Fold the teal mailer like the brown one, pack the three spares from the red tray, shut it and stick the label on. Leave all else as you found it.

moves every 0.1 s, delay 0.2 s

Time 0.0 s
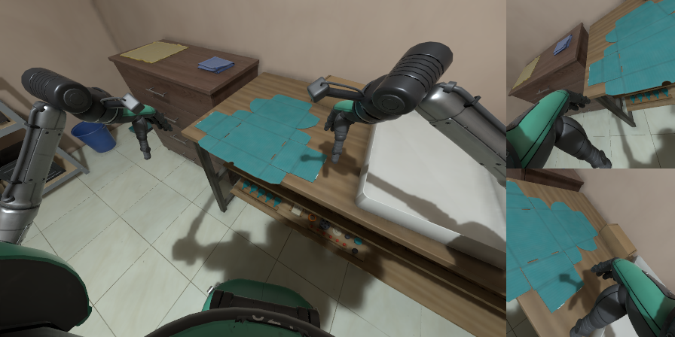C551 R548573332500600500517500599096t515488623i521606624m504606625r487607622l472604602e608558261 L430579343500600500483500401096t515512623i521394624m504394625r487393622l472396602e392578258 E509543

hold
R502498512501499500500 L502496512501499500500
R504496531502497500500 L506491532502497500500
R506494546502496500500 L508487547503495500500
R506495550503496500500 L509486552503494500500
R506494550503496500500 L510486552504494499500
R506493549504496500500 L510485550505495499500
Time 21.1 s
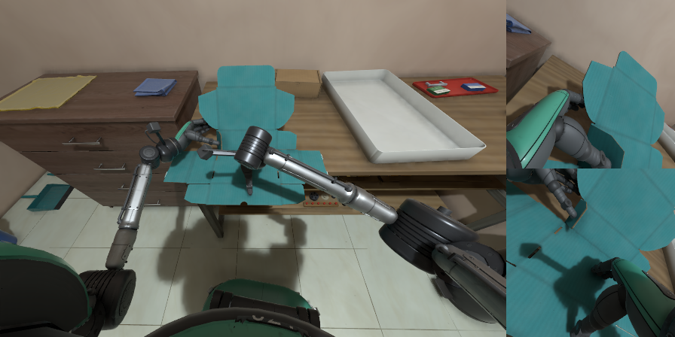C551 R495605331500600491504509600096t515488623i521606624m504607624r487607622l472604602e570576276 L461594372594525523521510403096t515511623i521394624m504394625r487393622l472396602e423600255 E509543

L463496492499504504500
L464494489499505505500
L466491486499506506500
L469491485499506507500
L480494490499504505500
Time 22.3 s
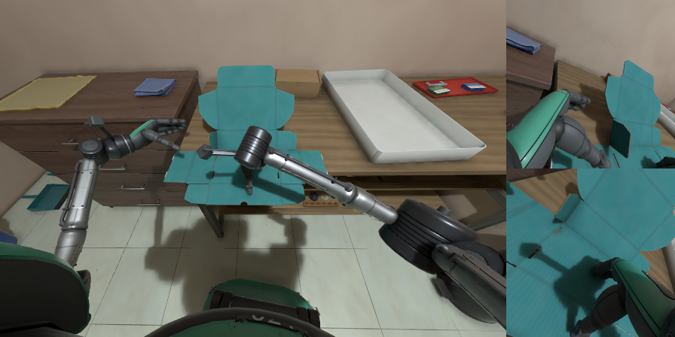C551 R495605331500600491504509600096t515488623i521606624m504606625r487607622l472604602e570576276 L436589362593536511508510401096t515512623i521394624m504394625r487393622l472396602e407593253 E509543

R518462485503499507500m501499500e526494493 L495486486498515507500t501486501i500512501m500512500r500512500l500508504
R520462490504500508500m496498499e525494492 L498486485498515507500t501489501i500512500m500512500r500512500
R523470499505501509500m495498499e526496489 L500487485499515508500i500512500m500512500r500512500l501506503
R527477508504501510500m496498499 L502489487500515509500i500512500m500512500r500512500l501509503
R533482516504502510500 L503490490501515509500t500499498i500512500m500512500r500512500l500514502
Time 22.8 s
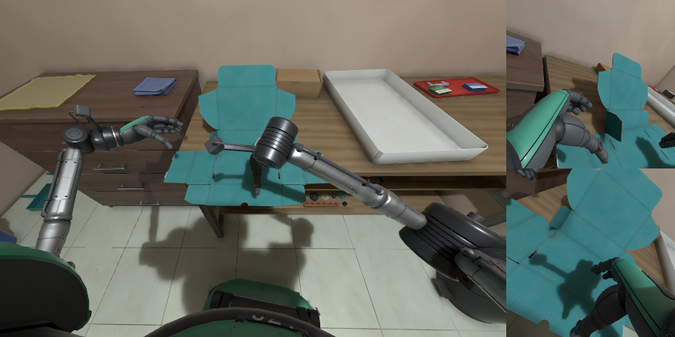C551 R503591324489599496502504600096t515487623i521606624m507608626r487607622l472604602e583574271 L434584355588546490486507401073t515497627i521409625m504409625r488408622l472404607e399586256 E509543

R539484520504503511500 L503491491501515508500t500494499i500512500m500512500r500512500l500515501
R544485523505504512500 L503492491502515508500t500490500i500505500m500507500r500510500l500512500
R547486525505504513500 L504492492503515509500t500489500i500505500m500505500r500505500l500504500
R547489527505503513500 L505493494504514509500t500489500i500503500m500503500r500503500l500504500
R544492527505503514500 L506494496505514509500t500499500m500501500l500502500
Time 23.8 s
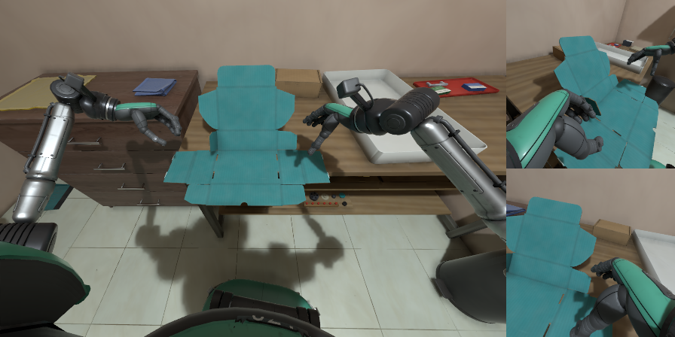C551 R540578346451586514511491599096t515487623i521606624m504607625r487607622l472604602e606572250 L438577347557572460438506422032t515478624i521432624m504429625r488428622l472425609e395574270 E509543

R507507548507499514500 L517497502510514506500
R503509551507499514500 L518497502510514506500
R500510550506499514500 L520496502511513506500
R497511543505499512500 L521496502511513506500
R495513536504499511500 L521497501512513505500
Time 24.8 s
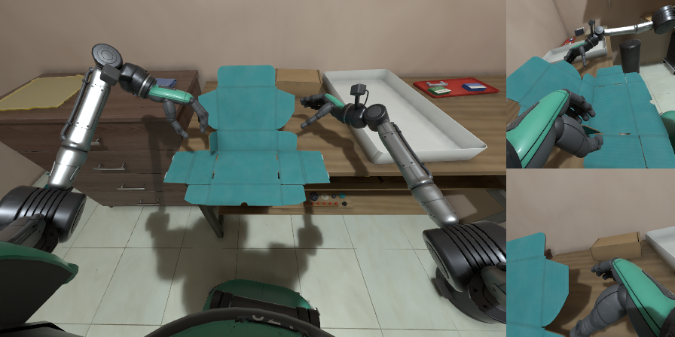C551 R542590386418552523514480597096t515488623i521606624m504607625r487607622l472604602e582577268 L458575349519595475406510466035t515478625i521429625m504428625r488428622l472426609e404570285 E509543

L540518494513511508500
L539526493512511507500
L535533494511509506500
L522538496507505504500
L508539498503502501500
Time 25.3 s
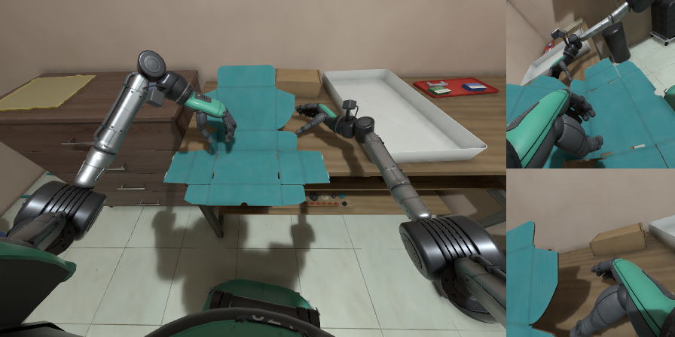C551 R541597388415549522514480597096t515488623i521606624m504607625r487607622l472604602e578578270 L476585347502600496401501487035t515478625i521428625m504428625r488428622l472426609e411575286 E509543

L500538499
L499534499
L500526500
L500519500
L500514500
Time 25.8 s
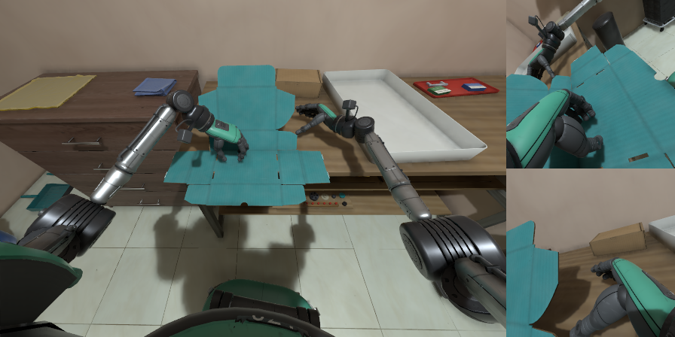C551 R541597388416549522514480597096t515488623i521606624m504607625r487607622l472604602e579578270 L480604346500600500400500491035t515478625i521428625m504428625r488428622l472426609e411580281 E509543

L499515499
L499518499i500499500
L499519500
Lt499498499
L498519499t499498500i500498501
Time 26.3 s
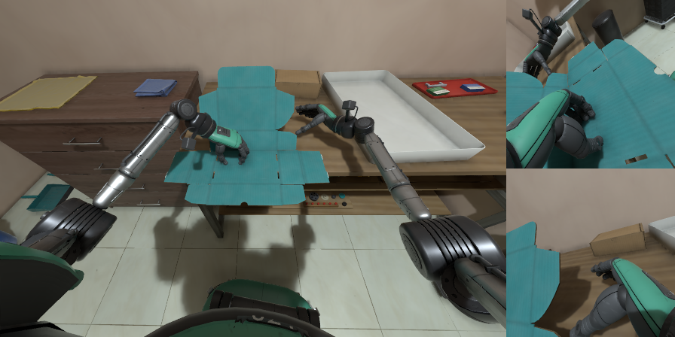C551 R541597388416549522514480597096t515488623i521606624m504607625r487607622l472604602e578578271 L480606348500600501400500490036t515479624i521429625m504428625r488428622l472426609e411580282 E509543

hold
Lt500496500i500499501
Lt500492499i500501500m500501500
Lt501488499i500504500m500502500
R500502504
Li500504500
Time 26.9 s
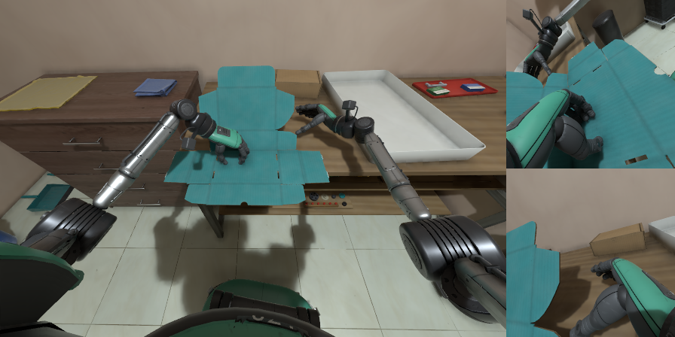C551 R541597388416549522514480597096t515488623i521606624m504607625r487607622l472604602e578578271 L480606347500600501400500490036t515480624i521429625m504428625r488428622l472426609e411580282 E509543

R499502504 Lt501490499
Lt500492499i500503500
Lt500494499i500502500m500499500
Lt500495499
R498503502500500502500 Lt500497500i500501500
R496506501501501506500 Lt500495500
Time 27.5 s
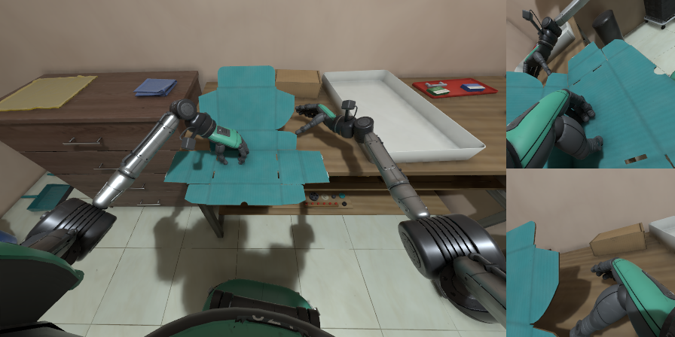C551 R541597389415549522514480597096t515488623i521606624m504607625r487607622l472604602e578578272 L480606347500600501400500490035t515479624i520429625m504430625r488428622l472426609e411580282 E509543

R493508500501501509500 Lt501492499i500502500
R490506499501500510500 Lt501491499i500503500m500501500
R490503493501499510500 Lt501490499
R492500481501498510500 Li500504500
R495496471501498509500
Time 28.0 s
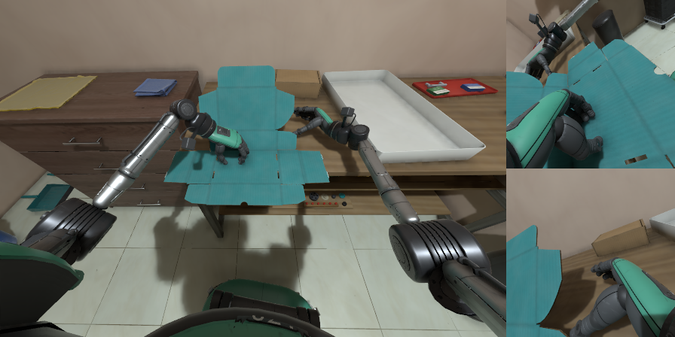C551 R537599387409535523517480596096t515488623i521606624m504607625r487607622l472604602e574582270 L480606347500600501400500490035t515479624i521429625m504430625r488428622l472426609e411580282 E509543

R493493468499499507500e514521466 Li500504500
R488493470498500505500t501499500e515517467
R482496473497502505500 Lt500492499i500503500
R477500479496503504500t502497499 Li500502500m500499500
R474502488496502503500t502497499 Lt500493499
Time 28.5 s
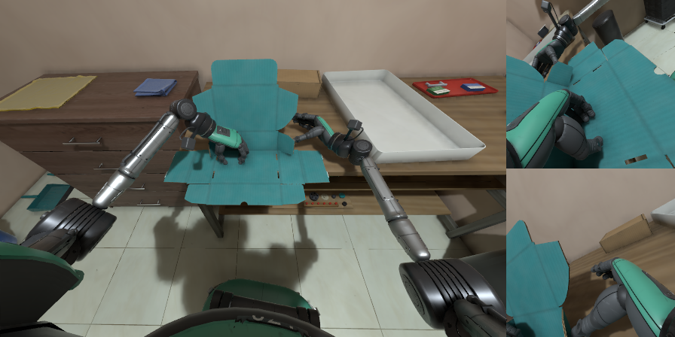C551 R532595371406525524520483596096t514490623i521606624m504607625r487607622l472604602e579592253 L480606347500600501400500490034t515479624i520429625m504431625r488428622l472426609e411580282 E509543

R475504498496502502500
R479506506496504501500t502499500 Lt501492499
R482506511497506501500 Lt501490499i500504500
R483506514499507500500 Lt501489499m500501500
R484507517499506500500 Lt501488499
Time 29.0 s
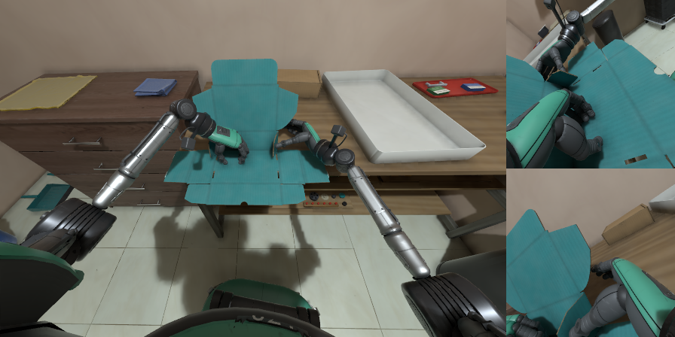C551 R521596369407524528526489596096t516487623i521606624m504607625r487607622l472604602e579593250 L480606347500600501400501490035t515479624i520429625m504430625r488428622l472426609e411580282 E509543

R485508522t499500500
R488509525e487492521 Lt501490499
R491509523t498501500e490491520 L499519500t501492499i500504500m500499500
R496506514500500500500e495494511 Lt501493499i500503500
R501500499500499500500 Lt500494499i500502500
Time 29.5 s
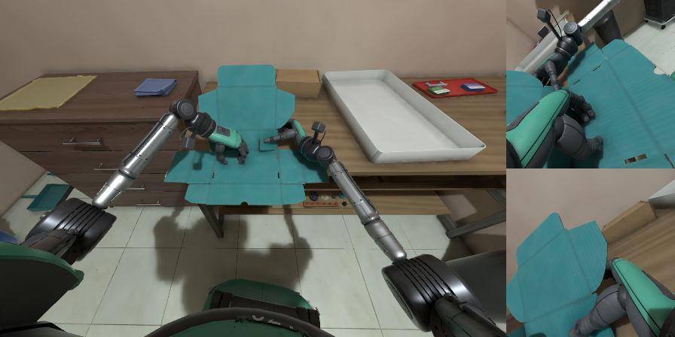C551 R514599378409523533532490594096t516486622i521606624m504607625r487607622l472604602e572592257 L480606347500600501400500490034t515479624i520429625m504431625r488428622l472426609e411580282 E509543

R508494487500498499500t499502501
R513491479500497499500t499502501 Li500502500
R517491479500496500500t499502501 Lt501490499i500504500
R523494485499496500500 Lt501488499i500505500m500501500
R529496491499496499500
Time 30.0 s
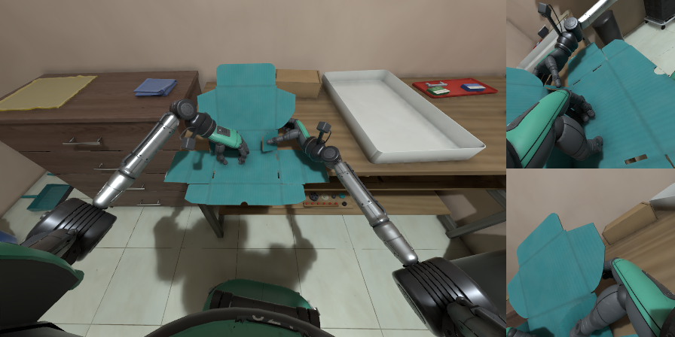C551 R517596373408524530529489595096t515488623i521606624m504607625r487607622l472604602e576591256 L480606347500600501400501490035t515480624i521429625m504430625r488428622l472426609e411580282 E509543

R536498494499496498500t500499500
R538497494499496497500 Lt501490499i500504500
R536495491499495496500 Lt500492499i500503500m500499500
R533493487499494494500 Lt500493499
R531491483499494493500 Lt500495499i500502500
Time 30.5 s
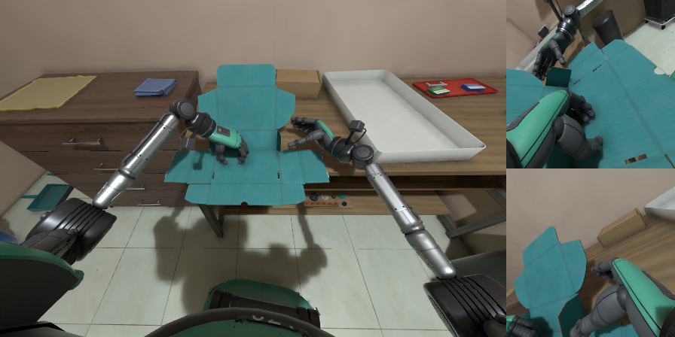C551 R536593366407528523521490597096t515488623i521606624m504607625r487607622l472604602e588589249 L480606347500600501400500490034t515479624i521429625m504431625r488428622l472426609e411580282 E509543

R525492486499495494500 Li500501500
R513496493499496496500 Lt500494499i500502500
Lt501490499i500503500
Lt501488499i500504500m500501500
Lt501487499
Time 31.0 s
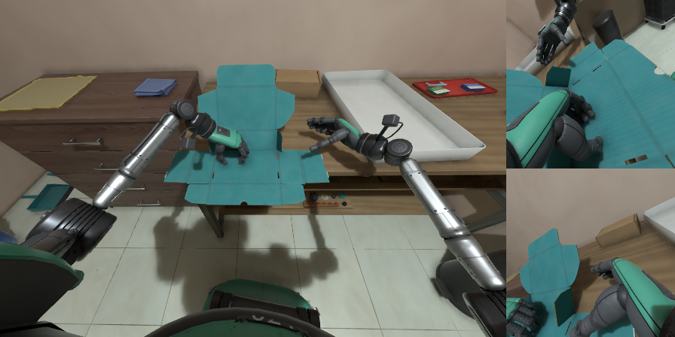C551 R546589359408536515512489599096t515487623i521606624m504607625r487607622l472604602e596586245 L480606347501600501400501490035t515480624i521430624m504430625r488428622l472426609e411580282 E509543

R500502503 Li500505500
R501502501t500507502i500498501m500498500r500498500l500499501 Lt501489499i500504500
R503502485498499501500t500513502i500493501m500492500r500492500l500495503 Lt501491499
R505503467497498501500t500516501i500489501m500488500r500488500l500492504e518497469 Lt500493499i500503500m500499500
R506503456497497501500t500512500i500487500m500488500r500488500l500492504 Lt500494499i500502500
R506503454497497501500t500509500i500488500m500488500r500488500l501492504 Lt500495499
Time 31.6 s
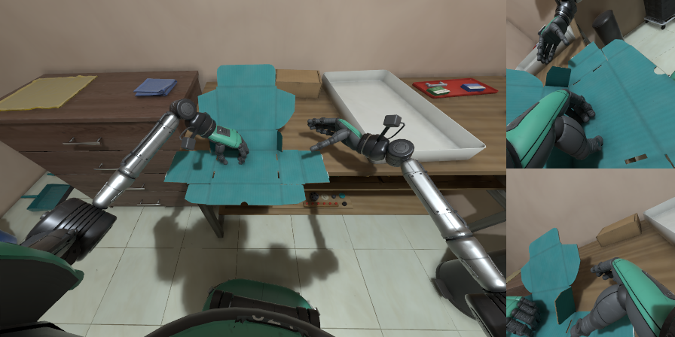C551 R546590356408536515512490599096t515493624i521603625m504604625r488604622l472603603e597586243 L480606347500600501400501490034t515479624i521429625m504431625r488428622l472426609e411580282 E509543

R505504454496496501500t500511500i500488500m500488500r500488500l501493503
R504504455496496501500t500512500i500488500m500488500r500488500l501491502 Lt500491499i500503500
R503505455497496501500t500504500i500490500m500488500r500489500l500488501 Lt501488499i500504500m500501500
R503507455497496501500t501506500i500497500m500498500r500495500l500491500
R500509456497497501500t500499500i500499500m500499500r500499500l499500500
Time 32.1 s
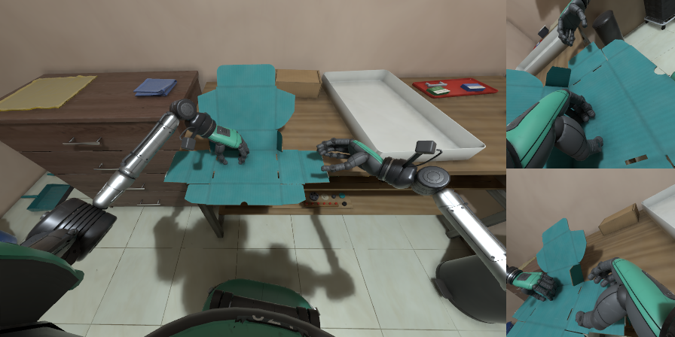C551 R549591329407535508507496600053t515514625i521581625m504583625r488583622l473588609e607581217 L480606347501600501400501490035t515480624i521430625m504430625r488428622l472426609e411580282 E509543

R496512459497497501500t500503500i500498500m500498500r500499500l500498500
R493521470t500507499i500494500m500495500 Lt500490499i500504500
R493530483t500501500i500499500m500498500l500499500 Lt500492499i500503500m500499500
R494541492t500500499i501500500m500499500r500499500l500499500e484514491 Lt500493499
R494550495t500498500i500502500e480517494 Lt500494499i500502500
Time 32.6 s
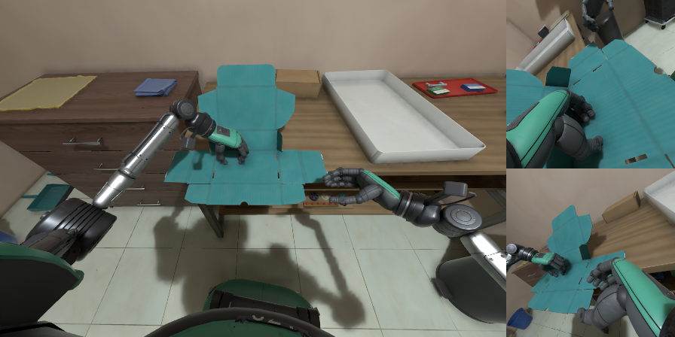C551 R548598308406535503503499600043t515519624i521575625m504577625r488578622l473580609e605579200 L480606348500600501400501490034t515479624i521429625m504431625r488428622l472426609e411580282 E509543

R492550495t500499500e479518496
R488543495500500500500e480516497 Lt500492499i500503500
R478532497 Lt501489499i500504500m500501500
R468522500 Lt501488499
R458515503
